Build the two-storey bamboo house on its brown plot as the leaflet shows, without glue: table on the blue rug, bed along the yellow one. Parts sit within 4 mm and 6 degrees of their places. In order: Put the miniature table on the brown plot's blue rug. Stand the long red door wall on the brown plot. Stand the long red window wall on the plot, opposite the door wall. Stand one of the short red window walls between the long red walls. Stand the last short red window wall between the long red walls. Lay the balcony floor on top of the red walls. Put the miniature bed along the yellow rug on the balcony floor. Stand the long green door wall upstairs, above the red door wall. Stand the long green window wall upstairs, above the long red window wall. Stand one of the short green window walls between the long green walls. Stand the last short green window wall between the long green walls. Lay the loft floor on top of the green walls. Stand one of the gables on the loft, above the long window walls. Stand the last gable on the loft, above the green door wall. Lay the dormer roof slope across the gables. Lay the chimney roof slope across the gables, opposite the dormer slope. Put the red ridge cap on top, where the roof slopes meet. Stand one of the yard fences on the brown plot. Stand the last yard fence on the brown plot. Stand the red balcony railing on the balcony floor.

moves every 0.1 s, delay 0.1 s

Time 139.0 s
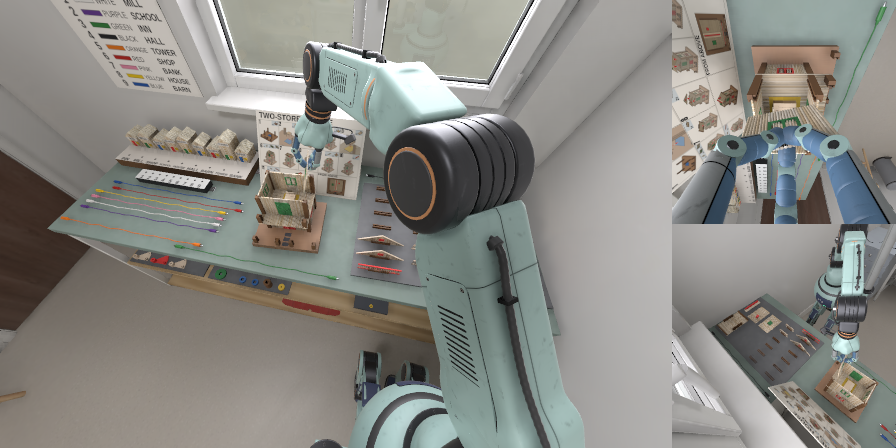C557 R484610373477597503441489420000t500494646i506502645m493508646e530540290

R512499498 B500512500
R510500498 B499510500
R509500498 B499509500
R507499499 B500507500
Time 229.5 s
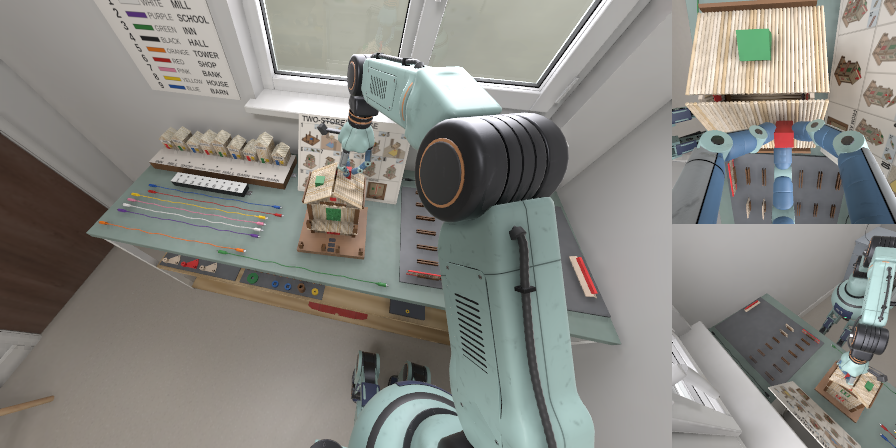C557 R512618375491600496563509577013t500483646i515508646m490504643e538542294

hold
Rm503499499
Rt500508497i493492496m502499499
Rt500503499i498497499m501500500
Rt500499500i501500500m499501500
Rt500497500i503501500m497502500
Rt500495500i504502500m495503500
Rt500493500i506503500m492505502
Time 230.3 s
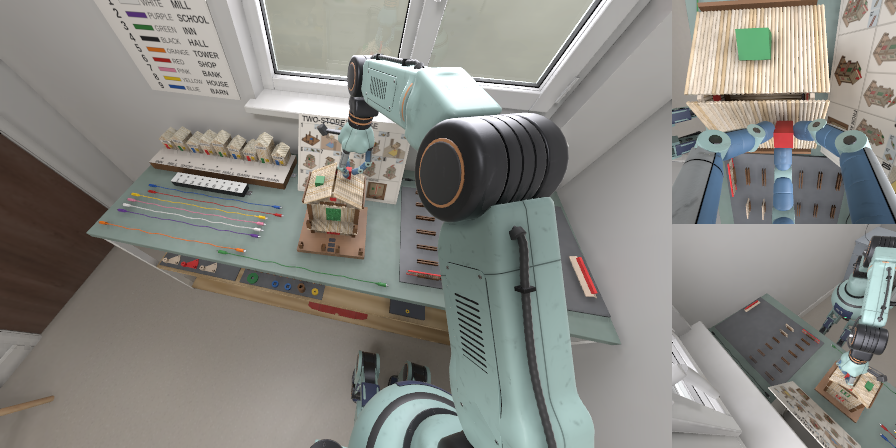C557 R512619375491599496563509577020t500480646i517510646m488506643e538542294

Rt500495500m492506503
Ri503502500m493505502
R500498500m496503501
R500489500
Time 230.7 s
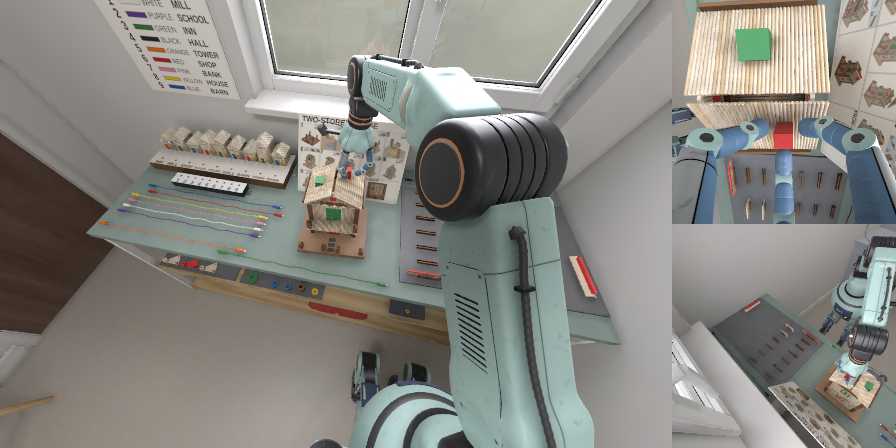C557 R512618375491599496563509577033t500475647i522512646m480511646e538542294

R501480499m499501501
R506481498
R513488496500499500500t500501500
R529498492500496500500t500504499i495498499m505497498
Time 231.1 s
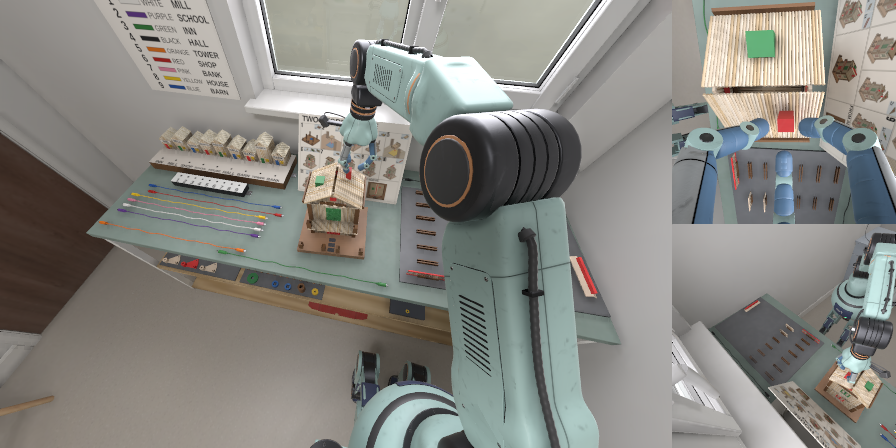C557 R515611374491600497562509578034t500475646i522512646m479512647e540539292

R544507487499494499500t500501500i500501500m501500500
R554511484499491498500t500503499i496498499m505497498
R557514483499489498500t500499501i501500501m498501501
R558515482499490498500
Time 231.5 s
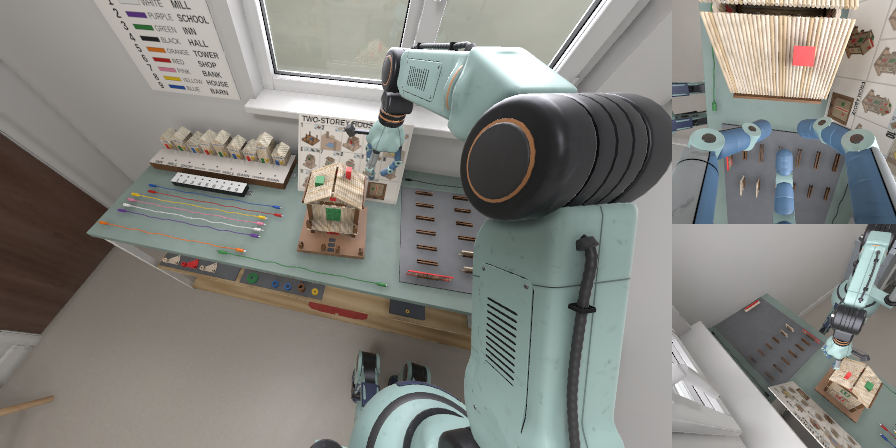C557 R537616367493600495552508585028t500478646i519511646m482510646e549533287

R558515482499491498500
R558515483499491498500
R558515483499491498500
R557515483499490498500
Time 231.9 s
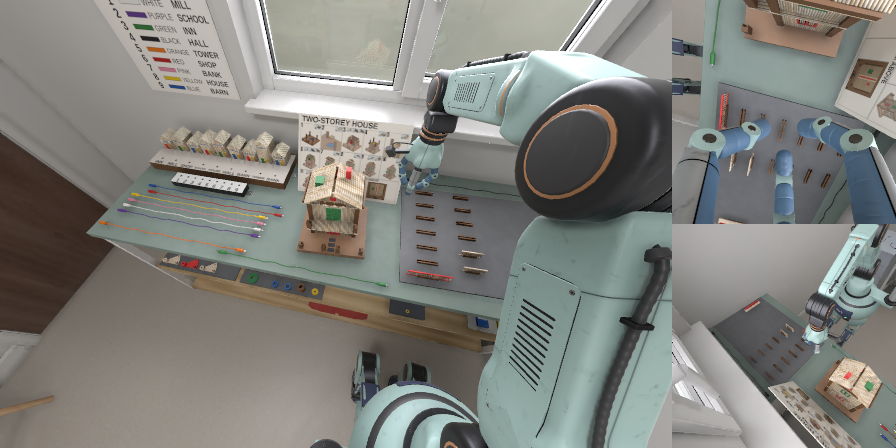C557 R562622359496600493540508591032t500476647i521512647m479512647e558529283

R557516482500491498500
R557516482500491498500
R558515483499491498500
R558515483499491498500
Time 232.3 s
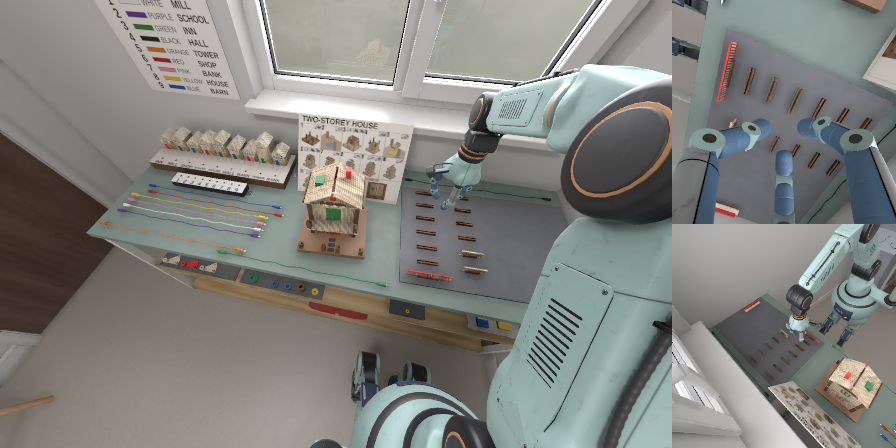C557 R587629352499600492527508596032t500476647i521512647m479512647e568529282

R557516483500491498500
R558516482500491497500
R558515482500491497500
R557515483500491498500
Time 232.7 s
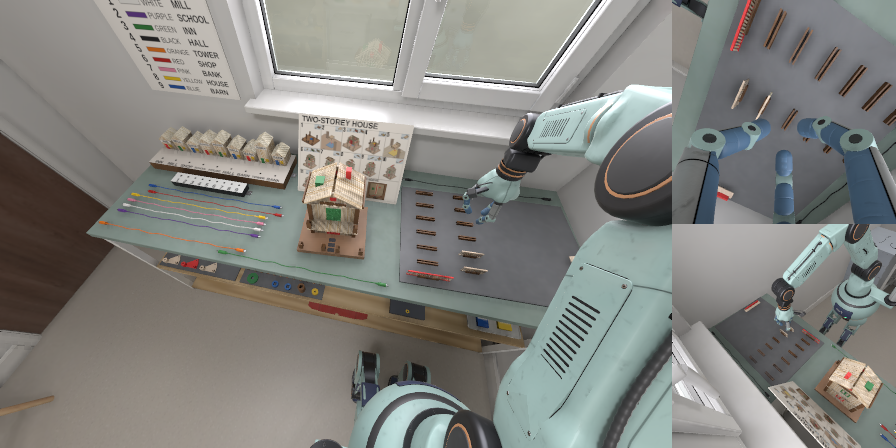C557 R613636344503600492513508599032t500476647i521512647m479512647e578532281

R557515483500491498500
R558515483500491497500
R557516482500491497500
R557516483500491498500
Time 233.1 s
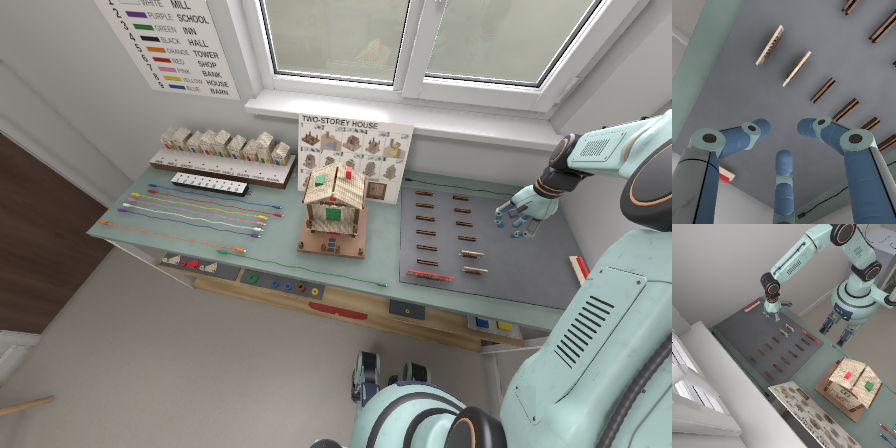C557 R638643336506599492500508600032t500476647i521512647m479512647e589537281

R558516483500491498500
R559516482501491498500
R558515482501491497500
R557515483501491497500
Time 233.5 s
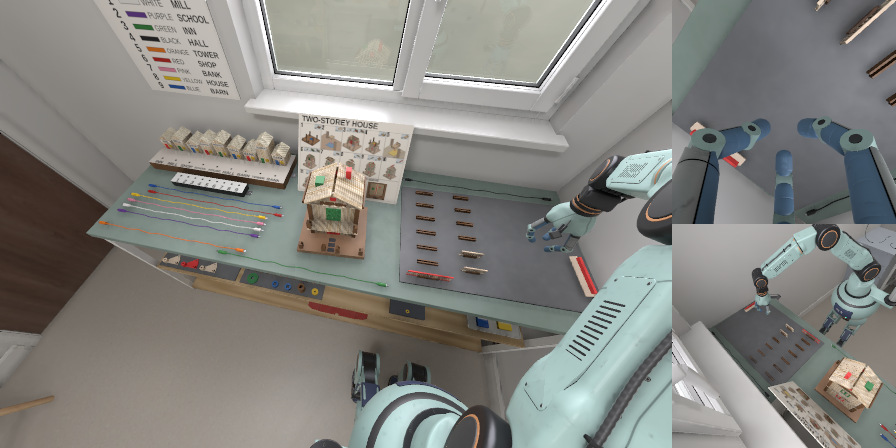C557 R663650328509599493486508599032t500476647i521512647m479512647e602546279

R557516483501490498500
R558517483501490498500
R557517483501490497500
R553517485501490497500
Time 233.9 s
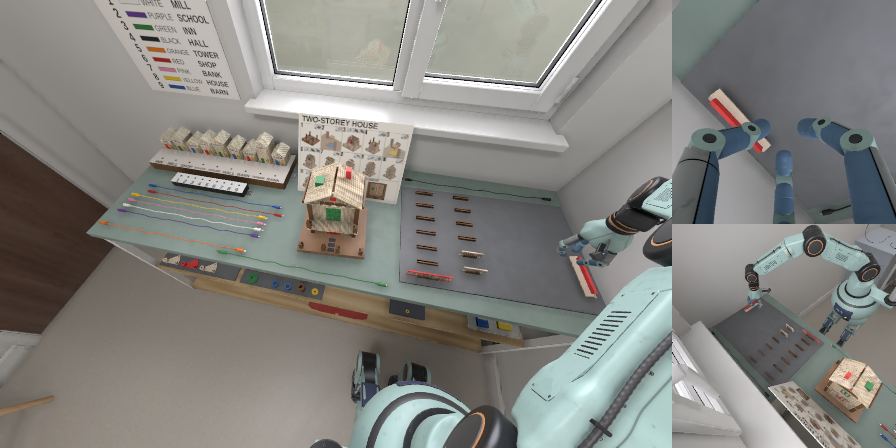C557 R688657320512599496472508596032t500476647i521512647m479512647e616560276

R546517487501492497500
R534516490501495498500
R522514494
R511509498
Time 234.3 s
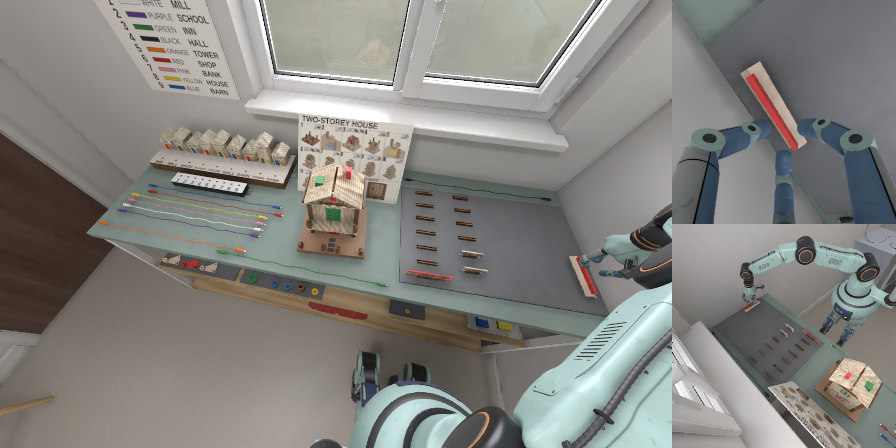C557 R704664315514599498464507593032t500476647i521512647m479512647e625574273

hold
hold
R500500500
R501502500
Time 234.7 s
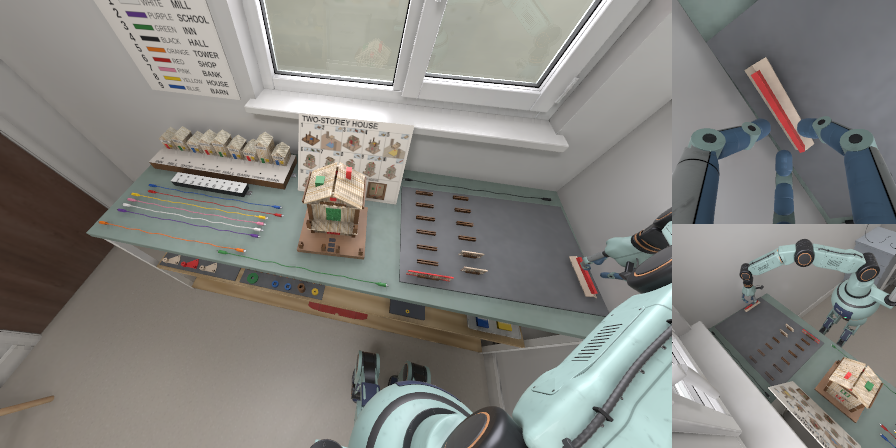C557 R705664315515599498464507593032t500476647i521512647m479512647e626575273

R504509498500501500500
R507517496500502500500
R506522496500502500500
R503521498
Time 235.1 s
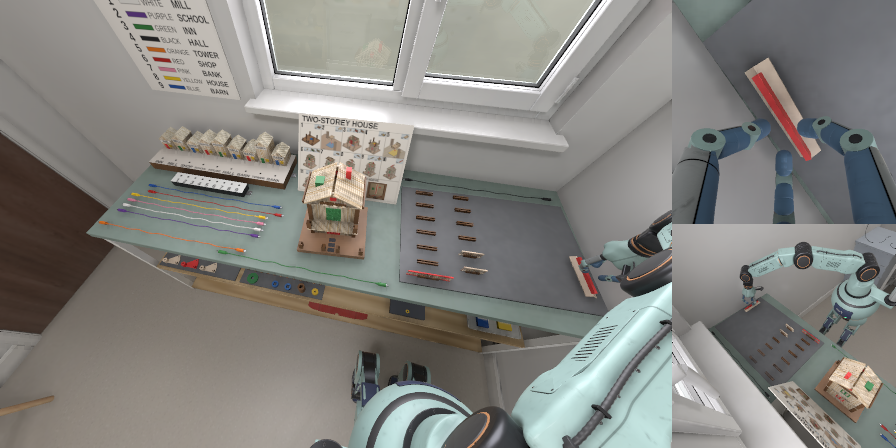C557 R707671314515599497466507594032t500476647i521512647m479512647e627581273

R500512500
hold
R500500500
Rt500506500i495497500m504497500
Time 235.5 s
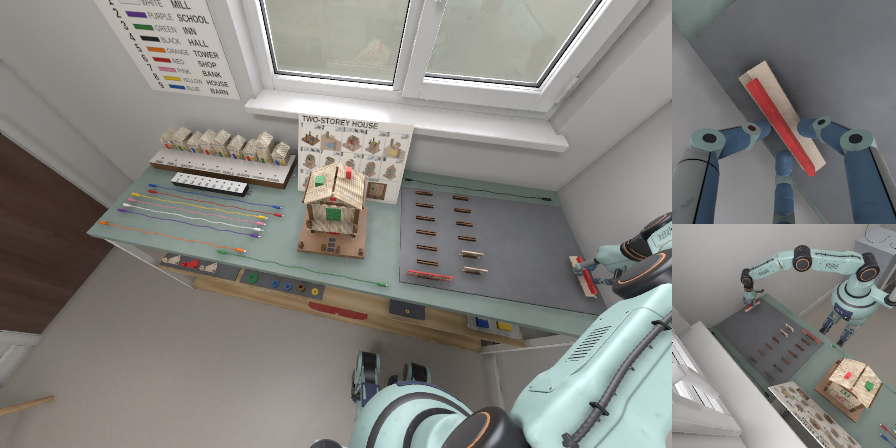C557 R707674314515599497466507594032t500476647i521512647m479512647e628583273

hold
Rt500506500i495497500m505497500
Rt500506500i495497500m505498500
Rt500506500i495497500m505498500
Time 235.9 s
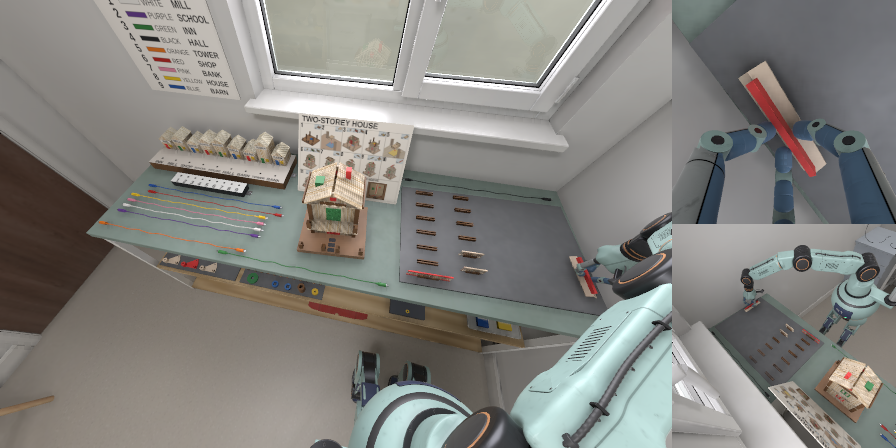C557 R707674314515599498466507594018t500484647i515508647m484509647e628583273

Rt500506500i495497500m505497500
Rt500506500i499499500m505497500
Rt500507499i499500499m505497500
Rt500508499m506497500
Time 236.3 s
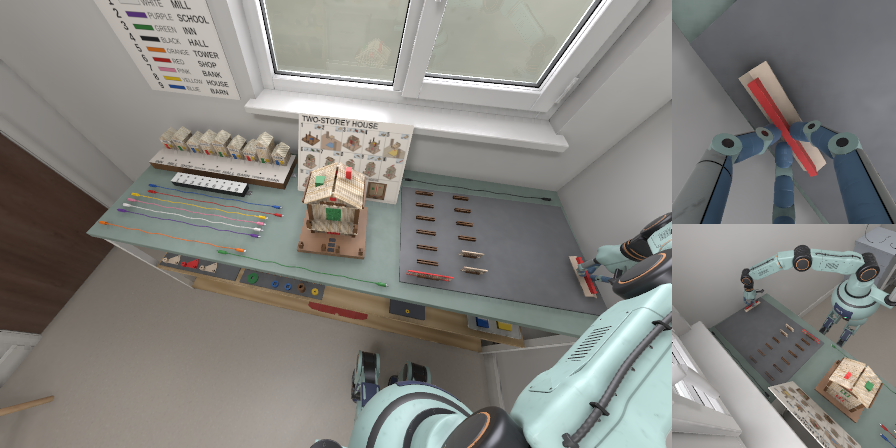C557 R707674314515599498466507594009t500490648i514508648m490506647e628583273

Rm506497499
Rt500503498i496498498m503499498
Rt500507495i490494495m508496494
Rt500512493i484490492m513493491
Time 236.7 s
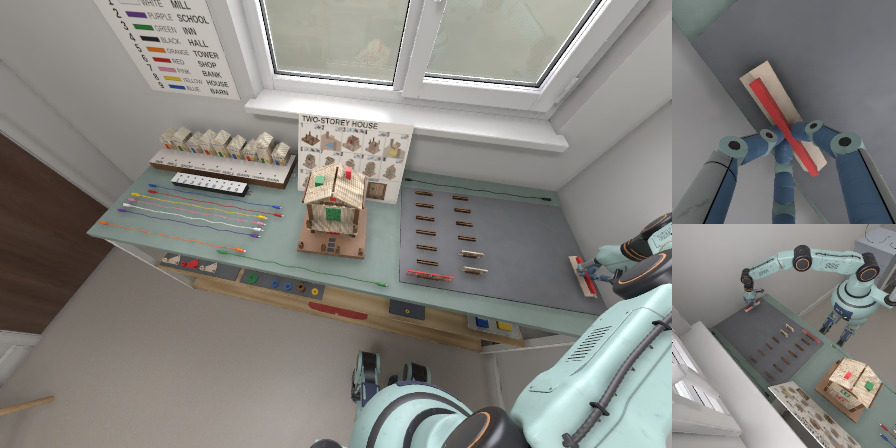C557 R707674314515599497466507594005t500492647i514508647m493504646e628583273

Rt500513493i483490491m514492491
Rt500511494i486491492m512494493
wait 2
R500490500t500513493i484490490m514493491
R500478500t500511494i485491492m512494493
R498464501t500512493i483490490m513493491
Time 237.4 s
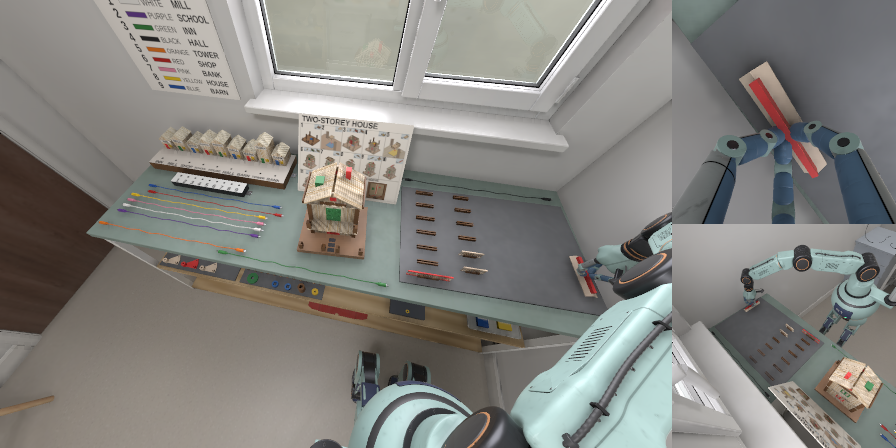C557 R707671314515599498466507594003t500493647i513508647m494503646e627580272

R494454502t500510495i487492493m510495494
R485448505
R474447508i486491492m511495493
R461454510t500512494i484490491m513494492
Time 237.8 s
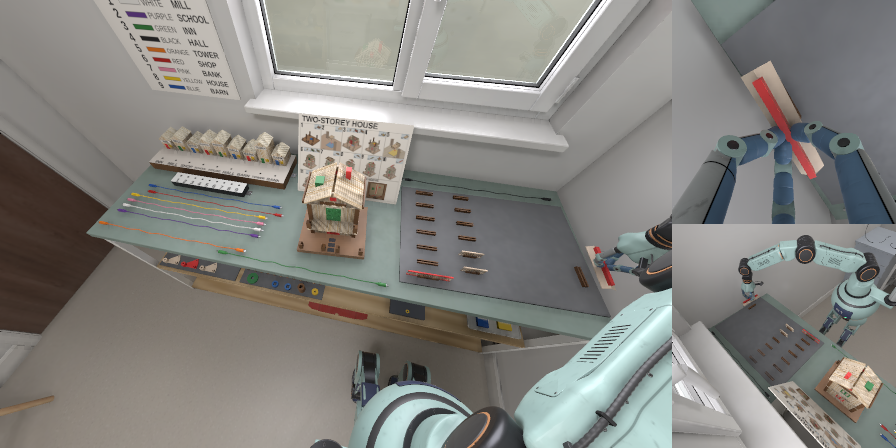C557 R702651316515599498466507594003t500493647i513508647m494503646e621562272

R452462512t500513493i483489490m514493491
R445472515500500502500t500513492i482488489m515492490
R442480516
R440486516499499502500
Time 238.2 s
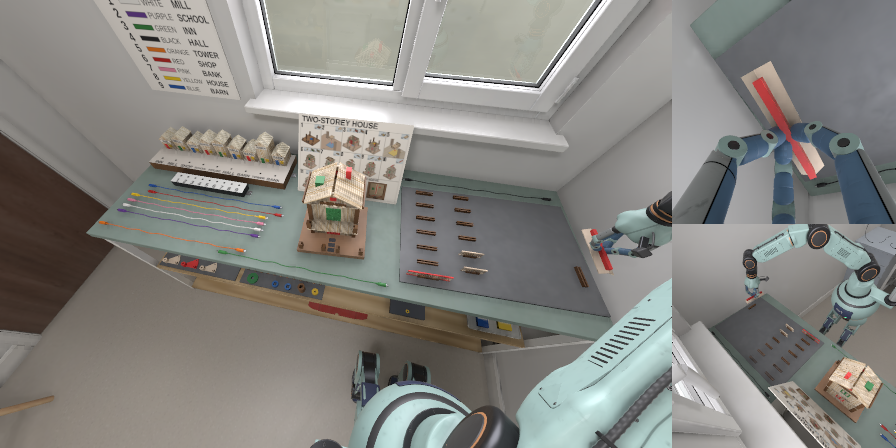C557 R681636321515599498466507594003t500494646i513508647m494503646e605542273

R439488516499499502500
R438489517
R439489517500500502500
R439489517
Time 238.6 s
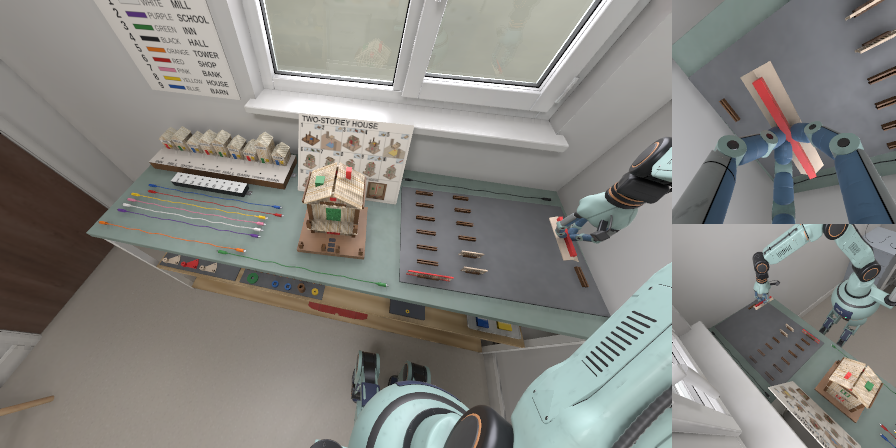C557 R655631328514599498465507594003t500494646i513508647m494503646e590531273

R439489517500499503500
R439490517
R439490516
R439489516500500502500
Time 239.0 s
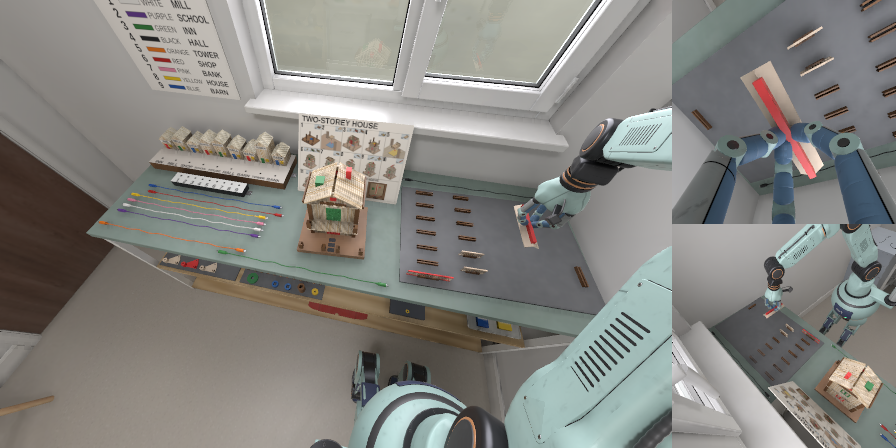C557 R629626335512599498464506593003t500494646i513508647m494503646e577524271

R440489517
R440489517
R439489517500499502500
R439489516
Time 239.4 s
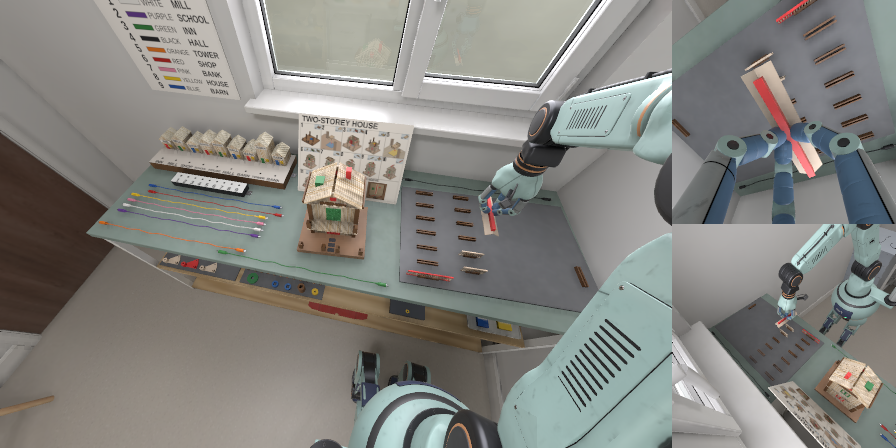C557 R602621343511599499464505593000t500495646i507504644m495504645e567521270

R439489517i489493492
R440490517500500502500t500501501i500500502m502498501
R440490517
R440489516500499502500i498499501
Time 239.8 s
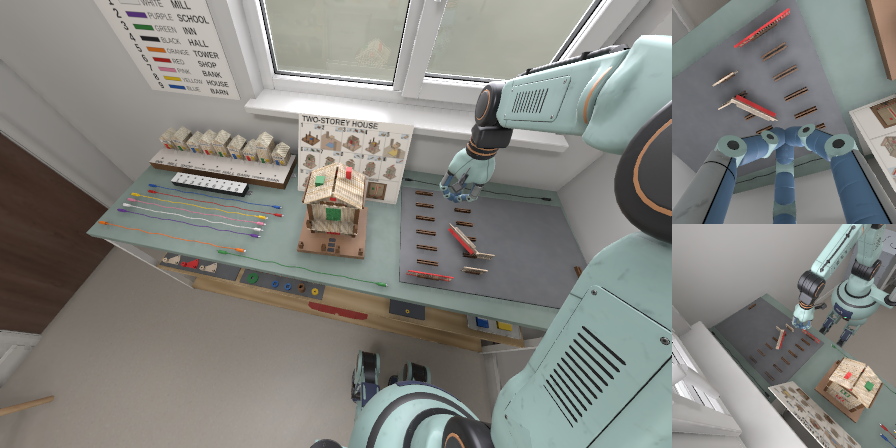C557 R576616350509600499464504593000t500493647i508505646m494504647e559520272

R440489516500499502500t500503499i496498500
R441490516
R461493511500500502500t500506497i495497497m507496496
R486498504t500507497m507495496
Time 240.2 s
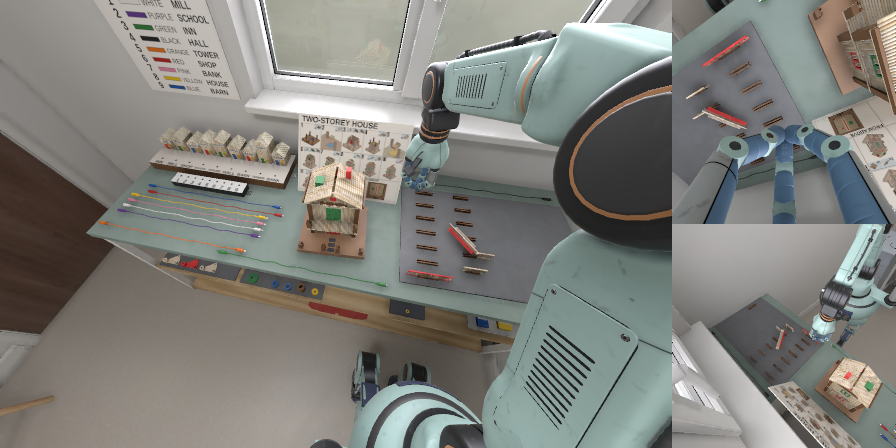C557 R551612357508600499463504593000t500493648i507504648m494504648e552523275

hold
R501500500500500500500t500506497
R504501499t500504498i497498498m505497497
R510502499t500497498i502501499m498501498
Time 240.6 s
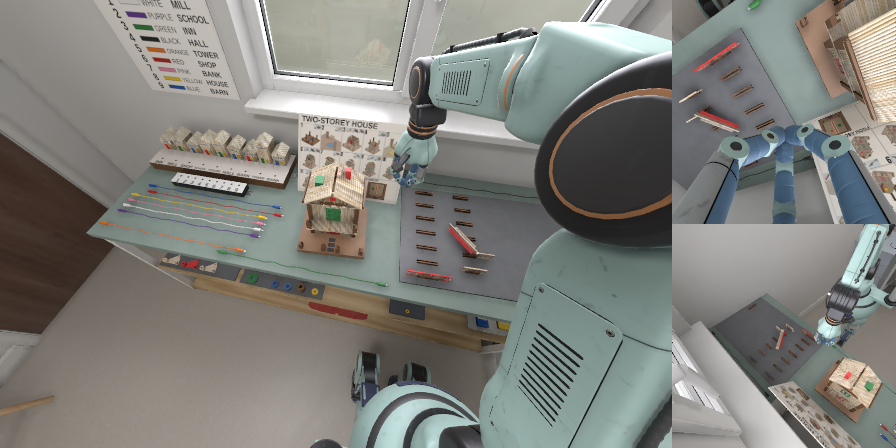C557 R550612357507600499463504593000t500494648i507504647m494504648e552523275

R521510497499497498500t500490499i506504500m492504499
R532521495497492494500t500489499i507504500m491505499
R539531495495489491500t500492500
R542535495495487489500
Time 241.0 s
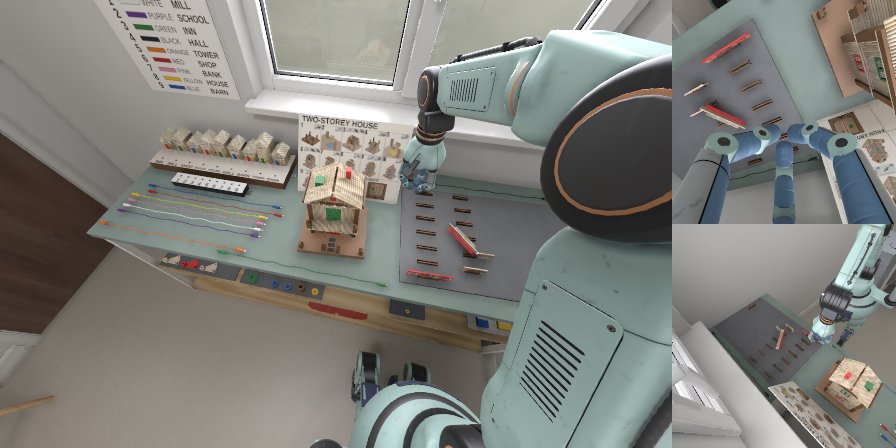C557 R560618355513599496456509590015t500484646i513508646m487508646e554525278

R543538494496487488500i502501500
R544538493497488489500
R543538493498488489500
R543539494498488489500
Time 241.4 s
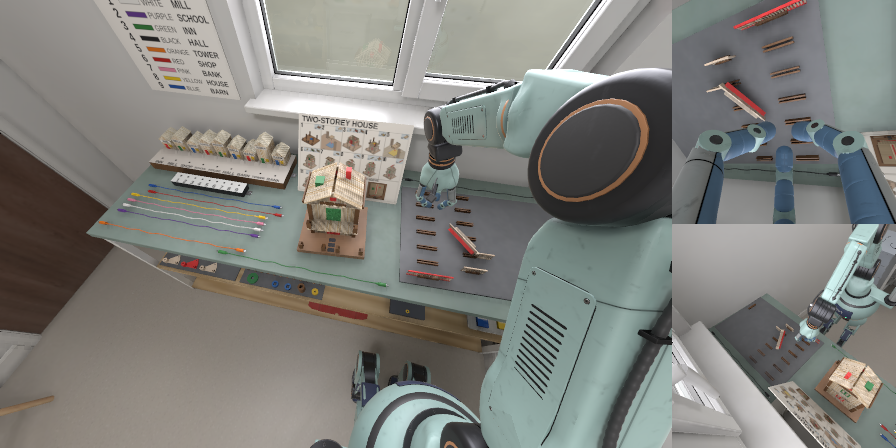C557 R580634353529596494443522579020t500482646i515509646m485509646e558529283

R543539494498487488500
R542539493499486487500
R539538493500488488500
R533534495500491491500
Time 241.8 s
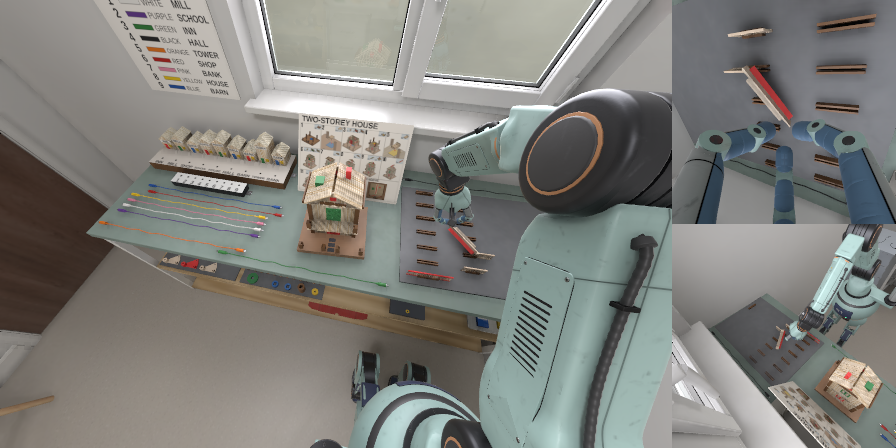C557 R599651350546589499434535566020t500482646i516509646m485509646e563536289

R526529496500494494500
R517523497
R509514499
R503506500
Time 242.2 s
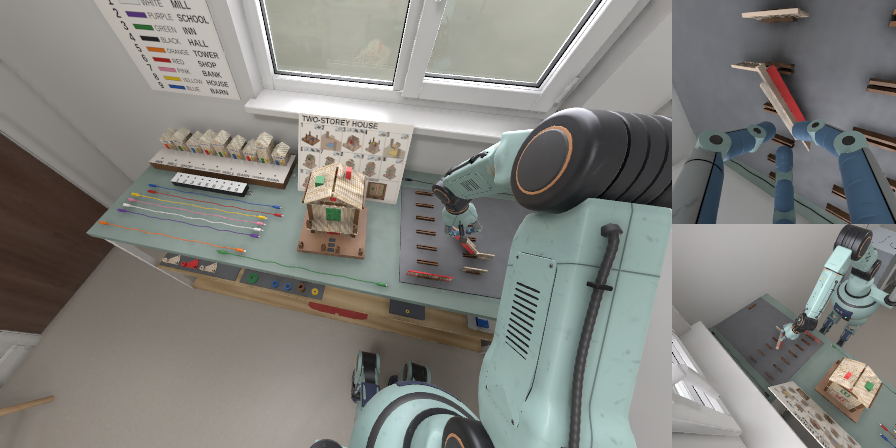C557 R609662348552586502432540561020t500482646i516509646m485509646e566542293

hold
R500500500
Rt500498500i501501500m498501500
R500502496502499496500t500488500i511506500m489506500
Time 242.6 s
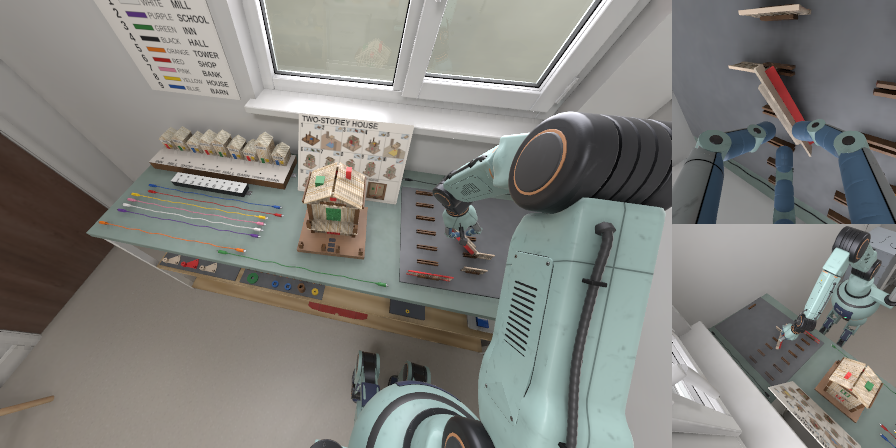C557 R609663349552586502432540562021t500481646i516509646m484509646e566542294

R499505491504498489500
R498507488505497483500
R498508487506497481500
R498508487507496481500i501501500
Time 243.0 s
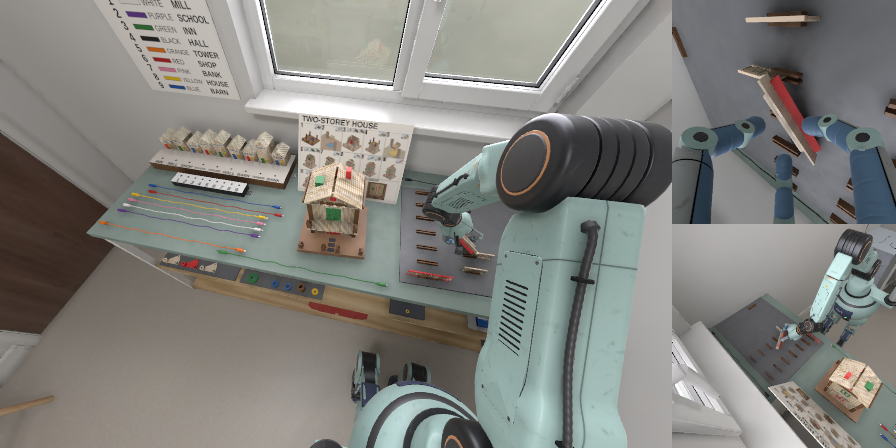C557 R609665344568572510439549562044t500470646i526515647m474515646e562544296

R498507488507496483500
R498505492505498488500
R499502497502499494500
hold
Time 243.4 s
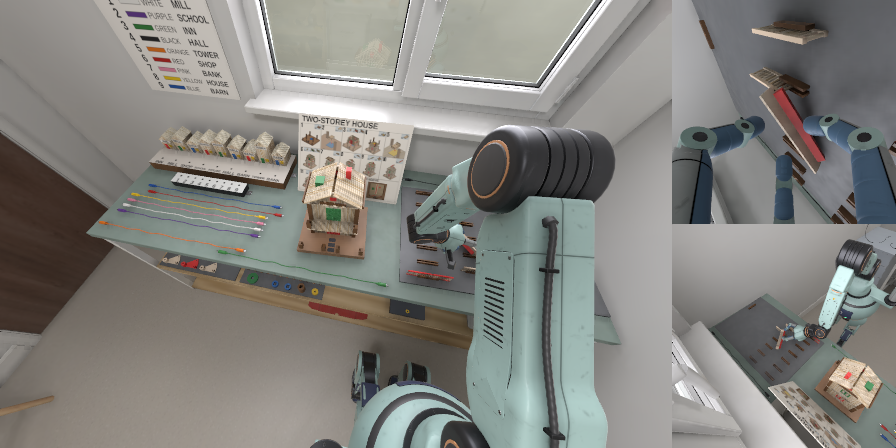C557 R609667341579558518446555564044t500470646i526515647m474515646e559549300

hold
R500501500
R503504501499501498500
R506507503499502496500
R507508503499503496500
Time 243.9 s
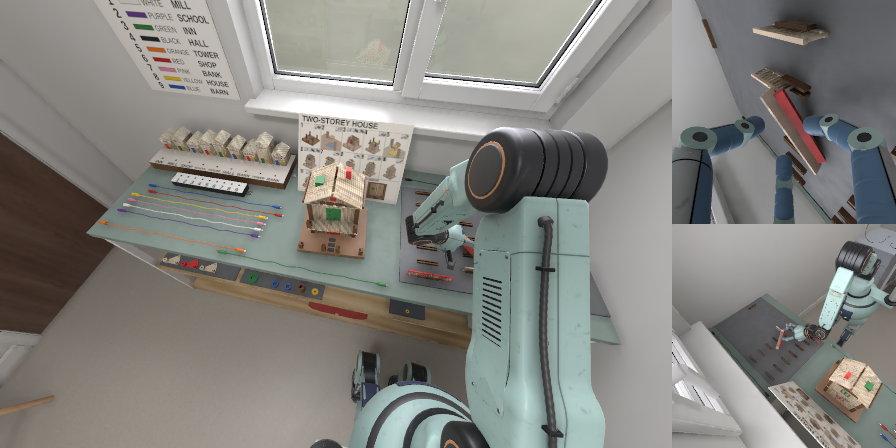C557 R610668341581557516448557564044t500470646i526515647m474515646e559552301

R507507502499502497500
R507506501499501498500
R507505501
R507504501
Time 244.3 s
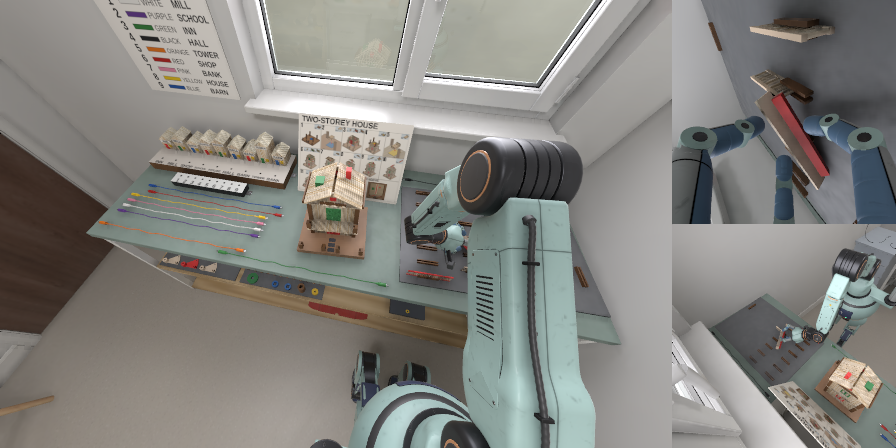C557 R613671342583554513452559564044t500470646i526515647m474515646e560556303

R506503501
R503502501
hold
hold
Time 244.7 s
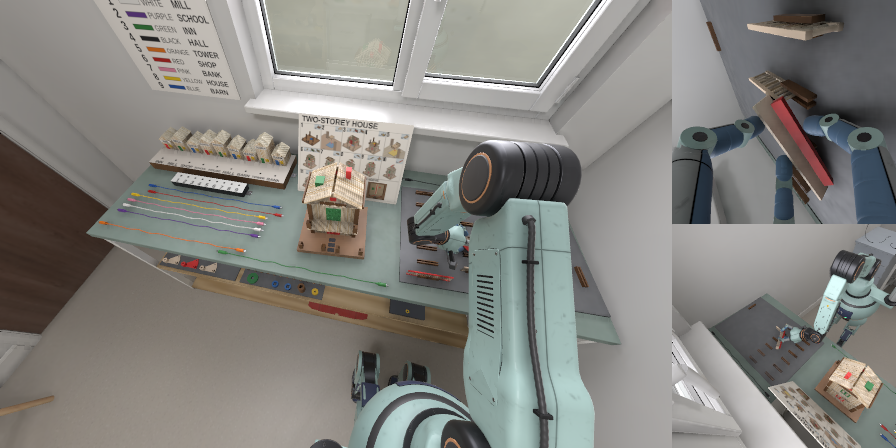C557 R615672343583554513452559564044t500470646i526515647m474515646e561557304

R501501500t500504500i496498500m503498500
Rt500510500i491495500m509495500
Rt500512500i490494500m510494500
Rt500507500i494496500m510494500
Rt500501498i496497497m502500498
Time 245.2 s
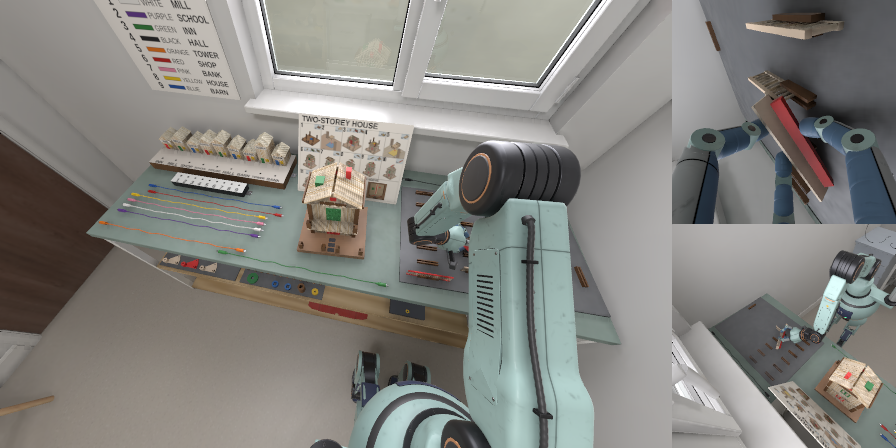C557 R615672343583554513452559564032t500477648i522513648m479511647e561557304

Rt500504497i491495495m505499496
Rt500504497m505499496
hold
hold
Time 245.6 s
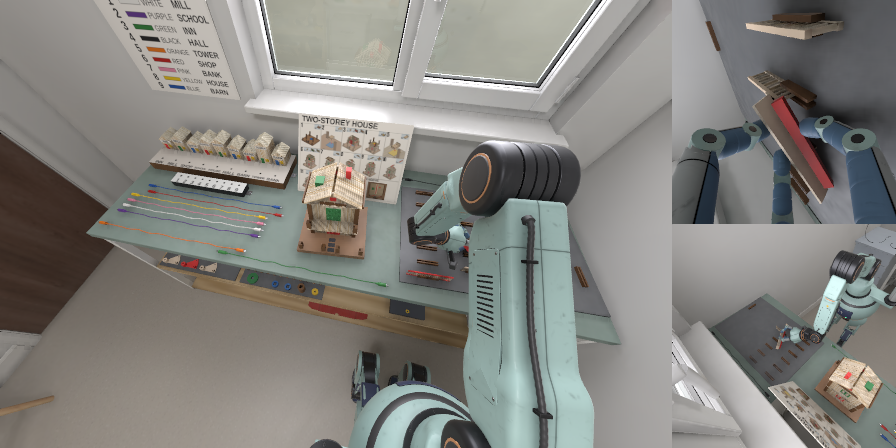C557 R615672343583554513451559564031t500478646i522513647m480508645e561558304

hold
Rm506501498
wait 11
Ri492493496
hold
